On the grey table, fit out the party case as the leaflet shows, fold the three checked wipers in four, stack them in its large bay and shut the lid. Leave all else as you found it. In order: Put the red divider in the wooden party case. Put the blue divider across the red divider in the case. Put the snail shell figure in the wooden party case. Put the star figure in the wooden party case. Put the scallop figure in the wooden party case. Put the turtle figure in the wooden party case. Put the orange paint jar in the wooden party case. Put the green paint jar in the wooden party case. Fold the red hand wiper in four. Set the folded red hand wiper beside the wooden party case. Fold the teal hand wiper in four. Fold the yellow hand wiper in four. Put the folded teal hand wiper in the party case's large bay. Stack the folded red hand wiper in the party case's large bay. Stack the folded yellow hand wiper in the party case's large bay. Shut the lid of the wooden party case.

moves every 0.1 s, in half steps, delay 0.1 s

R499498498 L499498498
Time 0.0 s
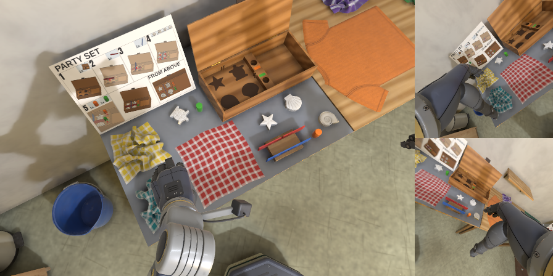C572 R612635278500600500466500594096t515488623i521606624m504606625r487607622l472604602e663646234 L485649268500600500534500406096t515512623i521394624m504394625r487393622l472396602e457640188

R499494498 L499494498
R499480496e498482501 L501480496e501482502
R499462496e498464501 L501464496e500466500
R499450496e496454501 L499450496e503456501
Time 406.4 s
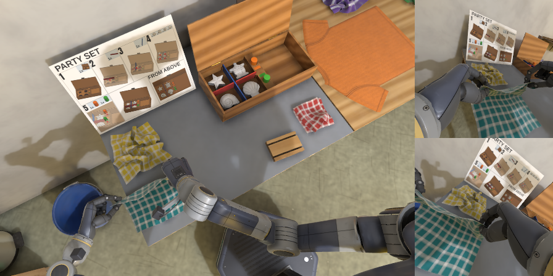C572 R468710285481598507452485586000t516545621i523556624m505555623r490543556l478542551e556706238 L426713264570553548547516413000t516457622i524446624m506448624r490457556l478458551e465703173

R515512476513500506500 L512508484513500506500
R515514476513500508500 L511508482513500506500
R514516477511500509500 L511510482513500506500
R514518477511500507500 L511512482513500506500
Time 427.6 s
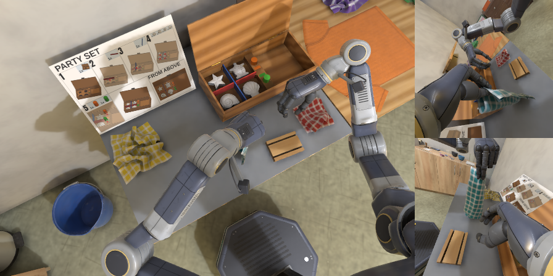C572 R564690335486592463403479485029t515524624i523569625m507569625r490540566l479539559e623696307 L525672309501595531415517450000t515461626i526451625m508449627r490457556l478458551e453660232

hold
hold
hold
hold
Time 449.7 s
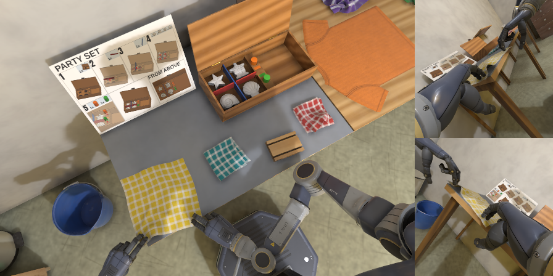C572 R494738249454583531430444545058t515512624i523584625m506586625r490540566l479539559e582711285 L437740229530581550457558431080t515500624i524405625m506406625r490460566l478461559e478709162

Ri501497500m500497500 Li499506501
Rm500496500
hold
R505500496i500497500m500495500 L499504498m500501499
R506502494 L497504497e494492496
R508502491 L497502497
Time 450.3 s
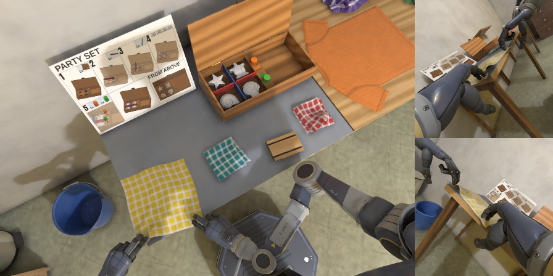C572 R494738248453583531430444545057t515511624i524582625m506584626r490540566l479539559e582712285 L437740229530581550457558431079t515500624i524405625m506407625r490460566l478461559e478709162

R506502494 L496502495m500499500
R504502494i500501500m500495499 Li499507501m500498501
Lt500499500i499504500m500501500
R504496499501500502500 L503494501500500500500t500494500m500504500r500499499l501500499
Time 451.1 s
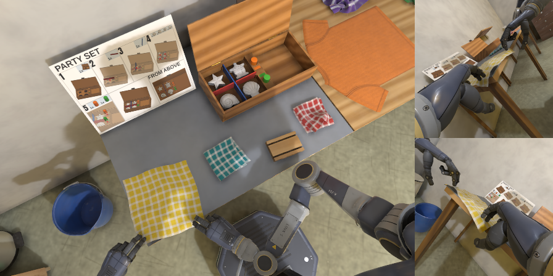C572 R494737248451581532432441544054t515511624i524582625m506579625r490540566l479539559e582711285 L437738229531580552458560432072t515495624i523408625m506410625r490459566l479461559e478708162

R488500510505500509500m500503500 L511498507505500496500t500492500i500504500m500505500r500500497l500500498
R488502510505500509500 L511498507506500498500t500499500i500501500m500501500r500501500l500500499
R490502509505500509500 L509498508506500498500t500495500i500505500m500503500r500500499
R490502509507500510500 L508498506505500496500t500499500m500503500r500500501l500500501
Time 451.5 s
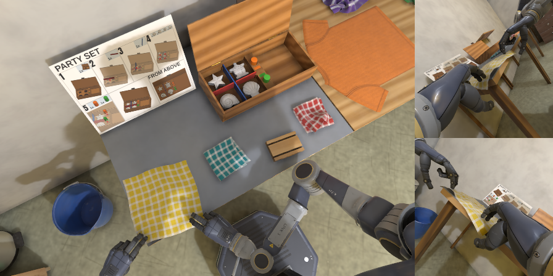C572 R491737250446576536436435541055t515511624i524582625m506582625r490540566l479539559e582711285 L439738231533577555459564434064t515491624i524412625m506413625r490460565l479461558e479710163

R490500509507500508500 L506498504507500496500t500497500i500502500m500502500
R492500507504500505500 L505496503507500496500t500492500i500503500m500504500r500500499l500500499
R493498504501500504500t500502500i500499500 L506496504507500496500t500496500i500505500m500505500r500500501l500500501
R494498506t500501500 L506498504507500496500i500505500r500500501
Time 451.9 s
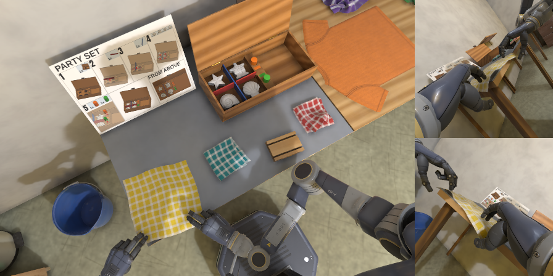C572 R488737252442572538439431539055t515511624i524582625m506582625r490540566l479539559e581710285 L440737232535573558462568438054t515485624i524416625m506417625r490460565l478461559e479711164

R495498504501500502500 L506498504507500496500t500498500i500505500m500505500
R495498504m500499500 L506498504507500496500t500501500i500501500m500501500
R495496504t500503500i500497500m500497500 L506498504508500498500t500496500i500502500m500502500r500500499l501500499
R498496501t500504500i500498500m500499500 L506496504506500498500t500498500i500503500m500503500r500500499l501500500
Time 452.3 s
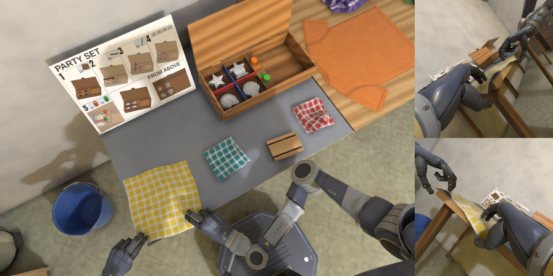C572 R486737253441571538440430539054t515512624i524581625m506581625r490540566l479539559e581710286 L440737233538569562464573441048t515484624i523421625m506421625r490460566l478461560e480712165

R501496497499500496500t500503500i500497500m500498500 L506496504503500497500i500502500m500501500
R503496497496500495500t500503500 L506496504503500497500t500493499i500504500m500504500r500500498l500500499
R504494499496500495500t500507499i499496500m500496500r500500498l500501499 L505498503504500499500t500496500i500505500m500504500r500500501l499500500
R504496499497500497500t500503500i500496500m500496500r500500501l500500501 L505498503504500499500t500496500i500505500m500504500r500500501l500500501
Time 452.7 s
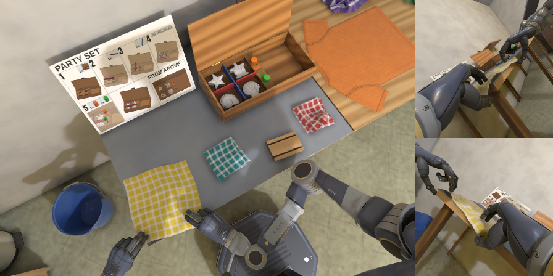C572 R486736253443573537438432540047t515516624i524578625m506579625r490540566l479539559e580710286 L441737235539566564466575444039t515479624i523424625m506425625r490460565l479461559e480712166

R503496497497500497500t500504500i500495500m500496500r500500501l500500501 L506498504504500499500t500497500i500505500m500504500l500500501
R503496497496500495500m500496500 L506496504505500496500t500499500i500501500m500501500
R505496496t500503500i500499500m500499500l500500499 L505496503t500495499i500502499m500503499r500500499l500500499
R504496499499500498500t500501500i500499500m500498500l501500500 L503498501502500499500t500499500i500501500m500501500r499500500
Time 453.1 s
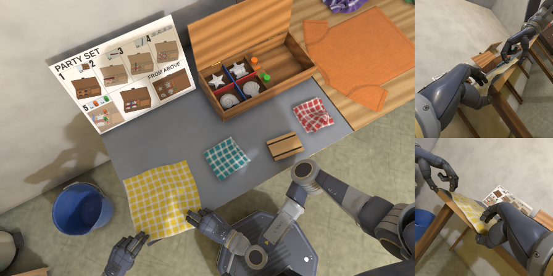C572 R487736253446576535436435541037t515521624i524573625m506574625r490540566l478539560e580710286 L442736236540563566467578446032t515476624i523429625m506429625r490460566l478461560e480713167

Rt500503500i500498500r500500499l500500499 Lt500495499i500503500m500503500r500500499l501500499
Rt500499500i500499500r499500500l501500500 Lt500501501i500501501m500501501r500500501l501500500
Lt500497500i500501500m500501500r501500500
Ri500501500 Lt500502500r500500501
Lt500502500
Rm500501500r501500500 Lt500501500
R502498499499500498500t500505500i500498500m500499500r501500499l500500499 L504496501497500503500t500495500i500502500m500502500r500500499
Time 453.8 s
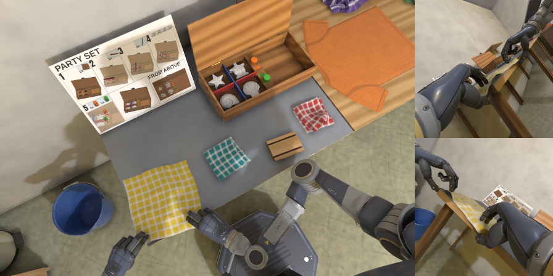C572 R487735253446577535436436542036t515521624i524572625m506572625r489540566l479539559e580710286 L442736236540563567467578447027t515474624i523432625m506431625r490460566l479461559e480713167

R502496499497500497500t500503500m500498500r501500500l500500501 L504492501493500504500t501490498i500504499m500504499r500500497l500500498
R502494499497500497500t500504500l500501500e493494504 L504492501491500505500t500499500i501500500m500500501r499500500l500500501
R502496499499500496500t500501500i500498500m500497500l500500501 L503492501491500505500t500497500i500503500m500502500r500500499l500500499e498494488
R501496497499500496500t500503500m500499500r499500500l500500499 L503492501492500507500t500493498i499504499m500504499r500499498l500499498
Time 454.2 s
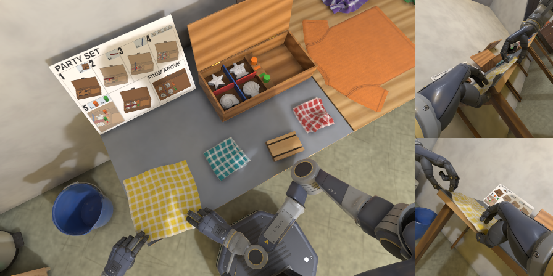C572 R487735253448578534434438543031t515525624i524570625m506571625r491540566l479539560e580709286 L442735236539567564465575443019t516468623i524434625m506434625r490460565l479461558e481713166

R501496497497500497500t500507498i499496499m500497499r499500498l500500498 L504492501492500507500t500500501i500502500m500504500r500500501l500500501
R502496499496500495500t499500500i499500500m500500501r499500500l501500500 L504494499491500505500t500502500m500500501l500500501
R502494499496500493500t500503499i500498500m500498500r500500499l501500500 L502494499491500505500t500499500i500501500m500501500r500499500l501500500
R504494499496500493500t500500501i501498501m500498501r500500501l500500501 L503492501490500507500t500502500i500498500m501500500r500500501l500500501
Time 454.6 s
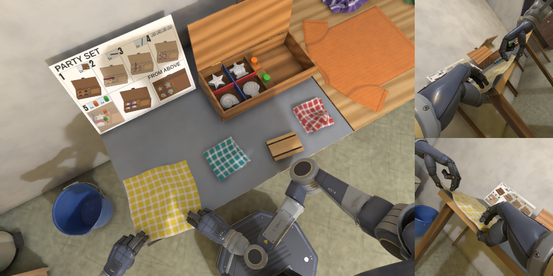C572 R487735252451581533432441544024t515529623i523567625m506568624r490540565l479539558e579709286 L442735236536572559462569438016t515467624i524436625m506437625r490460566l479461559e481712164

R504494499496500495500i501500500m500499500 L505492503490500507500t500497500i500501500m500502499r500500499l501500500
R504492499496500495500t500505499i500498499m500497499r500501499l500500499 L505492503488500508500t499500502i500502501m500503501r500500501l500500501
R504494499496500493500t500503500i500495500m500495500r500500501l500500501 L503492501488500508500t500499501m500504501
R502494499496500495500t500503500i500497500r500500501l500500501 L503494501488500508500i500504500
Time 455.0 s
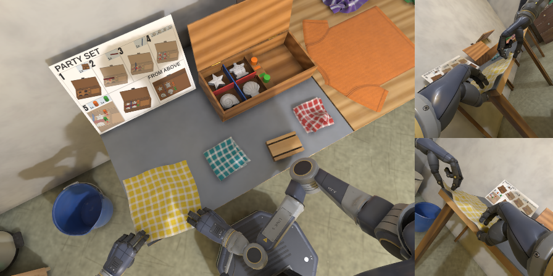C572 R487734252455584530430446546021t515530624i524566625m506567625r490540565l479539559e579708287 L442734236532579553459562433013t515466624i524437625m506438625r490460565l479461559e481711163

R502496499496500495500t500501501i500497501m500496501r500500501 L503494501489500506500t500496499i500502499m500502499
R504496499496500495500t500502500i500496500m500496500 L503494501491500505500t501491498i500504499m500503498r500500498l500500498
R504496499497500497500t500503500i500495500m500495500 L504494501493500504500t500499500i500500501m500501500r500501500l501500500
R504496499497500497500t500504500i500495500m500496500 L504496501493500504500t500498499i500501500m500502500r500500499l500500499
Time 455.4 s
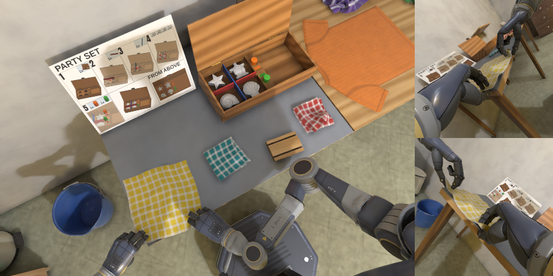C572 R487733252458587527427450547013t515533624i524562626m506561625r490540566l478539560e578708287 L442733236528584546456554428006t515462624i524441625m506442625r490459566l479461559e480710162

R504496499496500495500i500495500m500495500 L503496501493500504500t499500501i500502500m500502501r500500501l500500501
R504496499498500494500t500503500i500495500m500495500 L503496501495500504500i500505500m500505500
R504496499499500496500t500504500i500494500m500495500 L504496501495500504500t500498501
R502496499i500494500m500495500 Lt500496500i500505500m500505500
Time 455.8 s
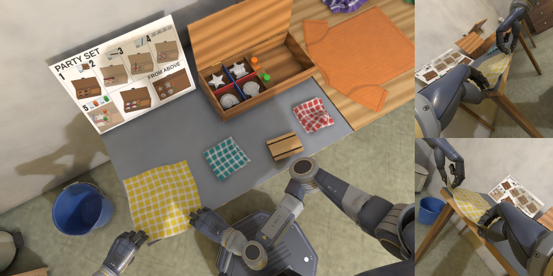C572 R488732252462589525425454548003t515537624i524555626m506555626r490540566l478539560e578708287 L442732237525587542454549426002t515461624i524443625m507445625r490460566l478461559e480710161

Rt499504500i500494499m500495500 Lt500495500i500506500m500505500
Rt499505500i499494498m500494499 L502498499t500494500m500506500
Rt500506500 Lt500493499i500507498m500506499
Rt500506498i499497499m500496498 Lt500493498i499505499m499504498
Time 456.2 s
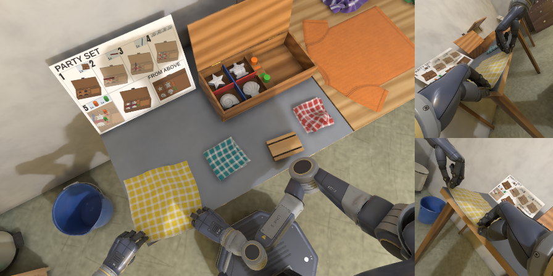C572 R488732252462589525425454548000t515538625i525550626m506551627r490540566l478539560e578707287 L443732237525588541454547425000t515461626i524447626m507448627r490460566l478461559e480709161

Rt501512496i498495498m499493496r500500498l501500498 Lt501487495i498508497m499507496r500500498l501500499
Rt501517494i497492497m499490495r500500497 Lt501481493i496509496m498510494r500500497l501500497
Rt501518493i497491497m499490495r500500497l501500497 Lt501479493i497509497
Rr500500497 Lr500500497l501500497
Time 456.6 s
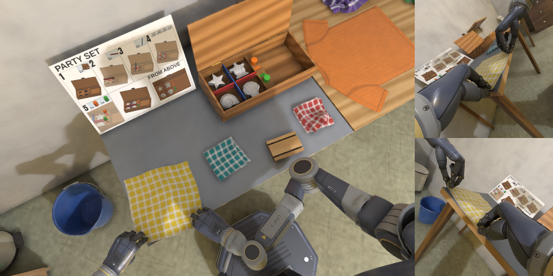C572 R488732252462589525425454548000t515539625i524549625m507550626r490540565l479539558e577707287 L443732237525588541454548425000t515462626i525450625m507450626r490460564l479461558e480709161

Rr500500497l501500497 Lr500500497
Rt501519493r500500497 Lt502480493l500500498
Rr500500497l500500498 Lr500500497l500500498
R503496501498500501500r500501497l500500498 L502496499l500500498
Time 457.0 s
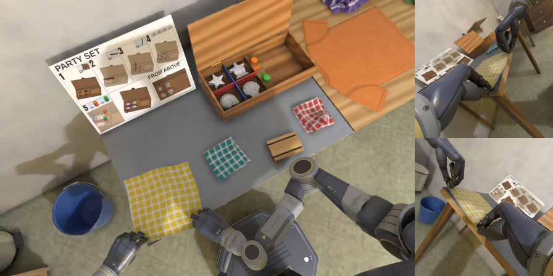C572 R488732252462589525425454548000t516538625i524548625m507550626r490540561l479539555e577707287 L443732237525588541454548425000t515461626i525449626m506451625r490460561l479461555e480709161

R501488502496502499500l500500498 L500488500497496497500r500499497l500499498e496492493
R499478504494504500500r500501498l500501498 L501478502495492491500l500499498e493488492
R498466507492506501500r500501498 L499466503493488483500
R499458509487506500500l500501499 L497458503491484480500r499499499l500499499
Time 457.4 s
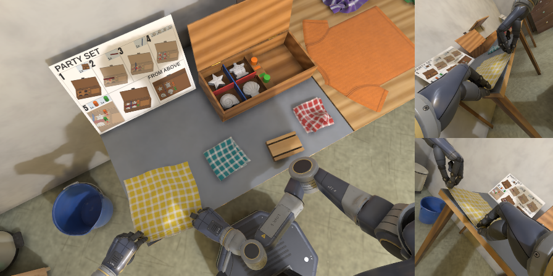C572 R487730252463590523426456551000t516538625i524548625m507550626r490541558l479540553e577707287 L442730237526588540458547423000t515460626i525449626m506451625r490459558l479460552e479708160

R497454509487508500500r499501499l500501499e483484505 L497454503491484478500l500499499
R495454510487508500500r499501499 L499454503491484478500r500499499
R495452510487508500500l500501499 L499454504491484478500r500499499
R497454509487508500500r500501499 L499456504491482478500
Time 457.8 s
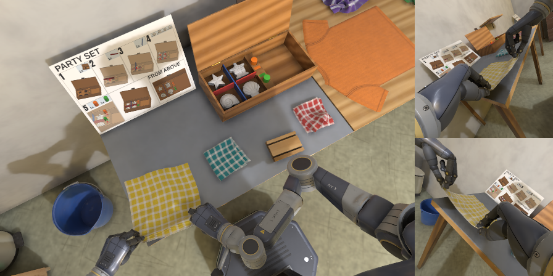C572 R486721254464592517429461559000t516538625i524548625m507550626r490542556l478541551e574704288 L442721238536586537475547415000t515460626i525449626m506451625r490458557l478459551e477706159

R497454509487508500500 L499456503491482478500r500499499
R497454509487508500500 L499454503491484478500e486480490
R497454509487508500500 L497454503491484478500
R497456509487508500500 L497456503491484478500
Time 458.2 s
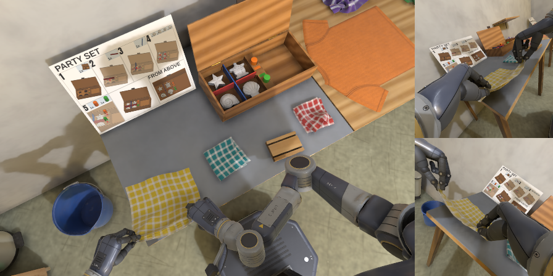C572 R485711256465593510432468566000t516538625i524548625m507550626r490543556l478542551e571701287 L441711238546581536494543410000t515460626i525449626m506451625r490457556l478459551e475703157

R495456512487508500500e480478504 L499456503491484478500
R495454512487508500500e481476506 L501456502490484476500
R497454511487508500500e482478502 L499456503488482476500
R499454509487508500500e481480500 L497456503489482478500
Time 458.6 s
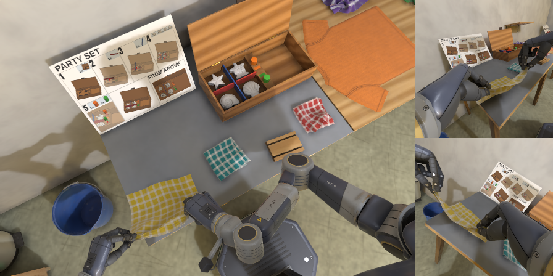C572 R484701259466594503436475573000t516538625i524548625m507550626r490543556l478542551e566697288 L441701239555575537512536408000t515460626i525449626m506451625r490457556l478459551e473699155

R497454509488508502500e481478500 L499456503491484478500
R497456509487508500500e481478500 L498456501491484478500
R497454509485508500500e481476500 L498456501491484478500
R497454511485508500500 L501456502491484478500
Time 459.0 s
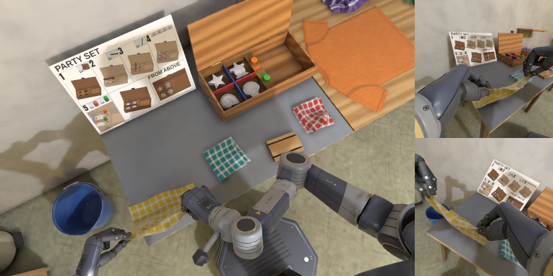C572 R482692260466594495441482579000t516538625i524548625m507550626r490543556l478542551e562692288 L440692240563568538529525408000t515460626i526449626m506451625r490457556l478459551e470694153

R497454511487508500500 L501456502491484478500
R497456509489506499500 L499456503491484480500
R497456509492506501500 L499456503493486483500e490470488
R497456509494504502500 L501456502494492489500
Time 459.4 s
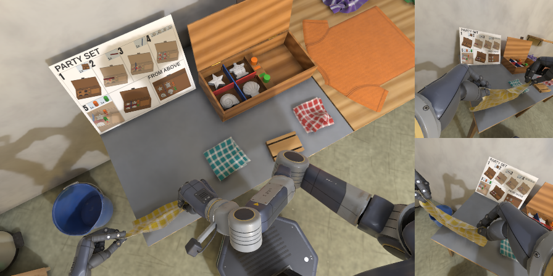C572 R481682262466593488445491583000t516538625i524548625m507550626r490543556l478542551e558687287 L439682241568560542544512411000t515460626i526449626m506451625r490457556l478459551e468690151

R498460507496502501500 L501460502498496494500
R500466506 L501464504
R499474504 L503472501500500500500
R501482502 L503482501
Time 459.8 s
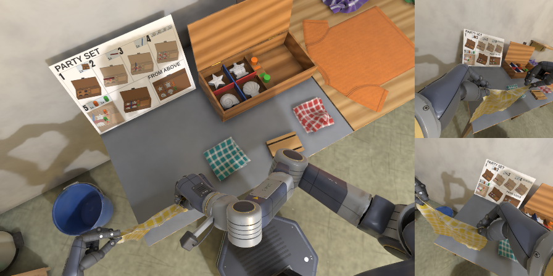C572 R480674264465593486447493585000t516538625i524548625m507550626r490543556l478542551e555681287 L439674241570557543548508413000t515460626i526449626m505452625r490457556l478459551e466684150

R502490499
hold
L504498499
hold
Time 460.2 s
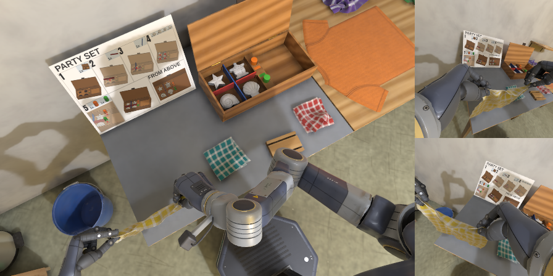C572 R480671265465593486447493585000t516538625i524548625m507550626r490543556l478542551e554680287 L439671242570557543548508412000t515460626i526449626m505452625r490457556l478459551e465683151

hold
hold
hold
hold
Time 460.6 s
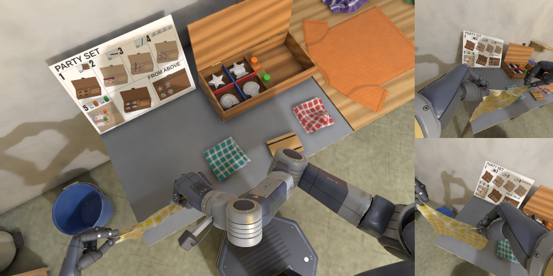C572 R480671265465593486447493585000t516538625i524548625m507550626r490543556l478542551e554680287 L439671242570557543548508412000t515460626i526449626m505452625r490457556l478459551e465683151

hold
hold
hold
hold
